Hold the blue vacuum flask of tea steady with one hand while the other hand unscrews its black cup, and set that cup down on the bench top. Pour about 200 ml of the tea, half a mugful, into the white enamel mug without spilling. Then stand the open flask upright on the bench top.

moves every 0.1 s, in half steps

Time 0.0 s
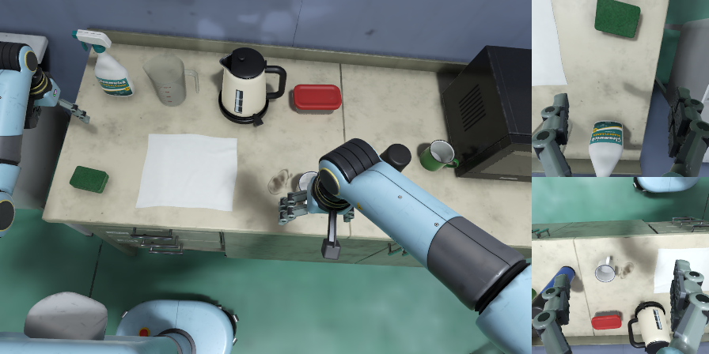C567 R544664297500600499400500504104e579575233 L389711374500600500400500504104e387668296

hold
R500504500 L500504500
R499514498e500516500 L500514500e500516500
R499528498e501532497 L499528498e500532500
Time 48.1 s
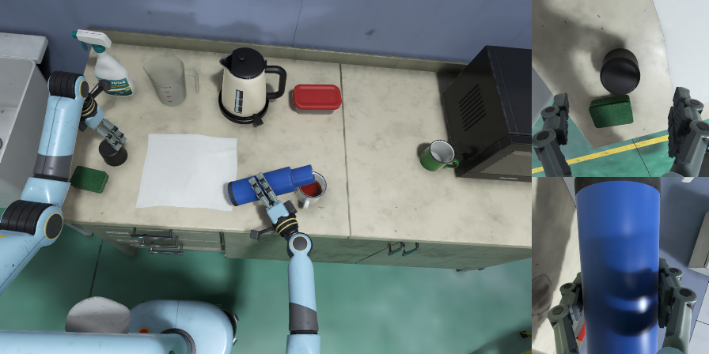C567 R524744347454513588463407494072e547724218 L406735376500600500590500457104e398694298

hold
hold
hold
hold
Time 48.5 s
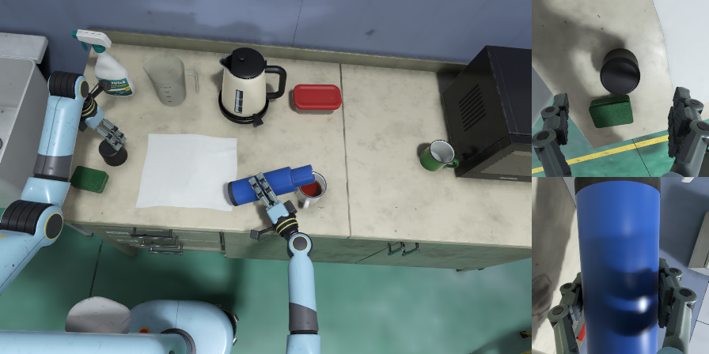C567 R524744347454513588463407494072e547724218 L406735376500600500590500457104e398694298

hold
hold
hold
R484490496498502513500
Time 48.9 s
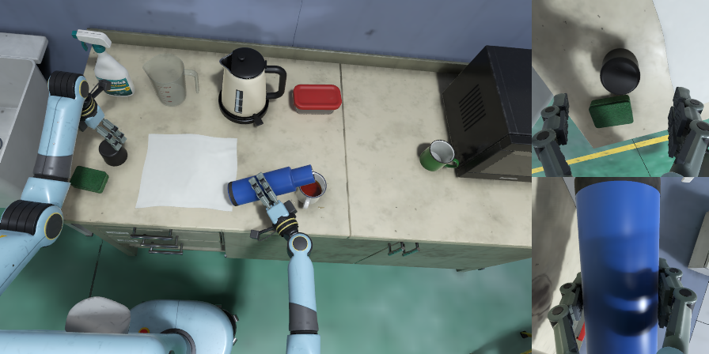C567 R524744347454513588463407494072e547724218 L406735376500600500590500457104e398694298

R471482494496502525500
R476478495496500530500
R492476498496500530500
R500476500496500530500
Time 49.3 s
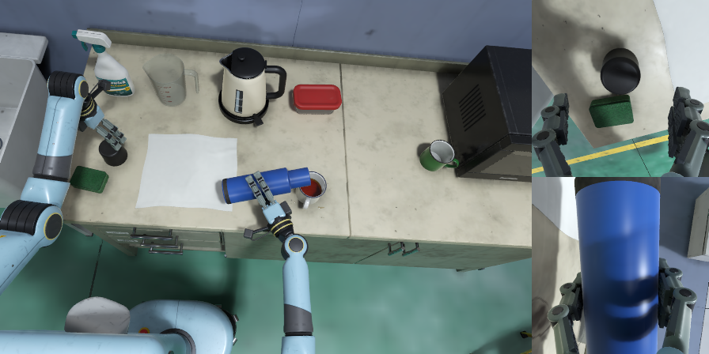C567 R520741346452506588483402497072e544725217 L406735376500600500590500457104e398694298

R502476499497500527500
R502476499498500520500
R502480499499500514500
R502486499501500509500
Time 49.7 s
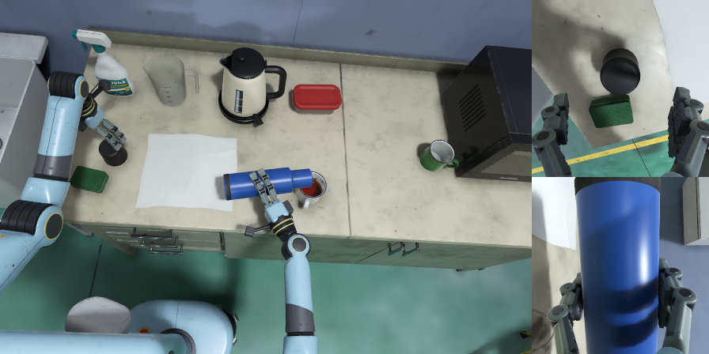C567 R520736346452500588499400500072e545724217 L406735376500600500590500457104e398694298

R499490498
R499494498500500500500
hold
R504510500501500490500
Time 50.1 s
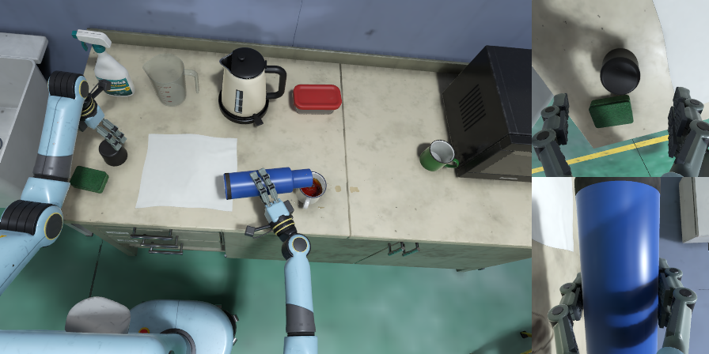C567 R520735346452499588501400500072e546724217 L406735376500600500590500457104e398694298

R507524500503500477500
R509528499504500467500
R509524499504500463500
R512522500504500463500
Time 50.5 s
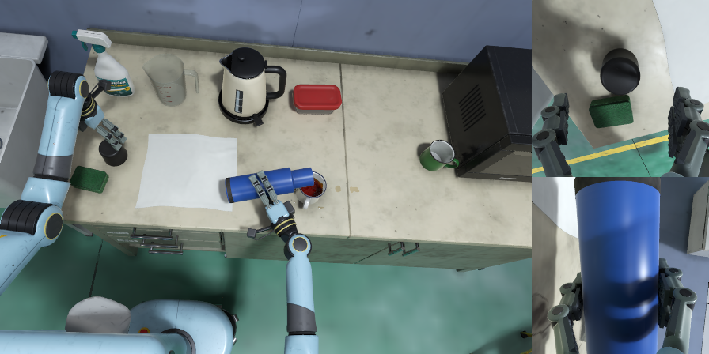C567 R522741346453507588480402497072e546724217 L406735376500600500590500457104e398694298

R512520500504500467500
R506512499504500479500
hold
hold
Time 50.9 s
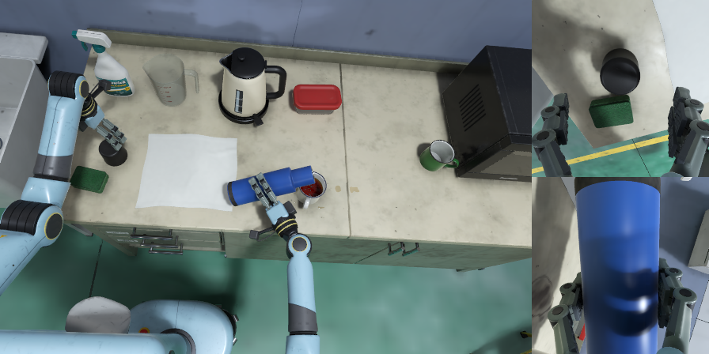C567 R524744346454512588464407494072e546724218 L407735376500600500590500457104e398694298

hold
hold
hold
hold
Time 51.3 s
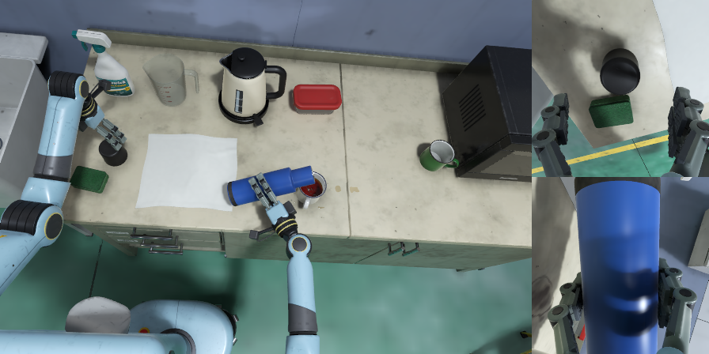C567 R524744346454512588464407494072e546724218 L407735376500600500590500457104e398694298

hold
hold
hold
hold
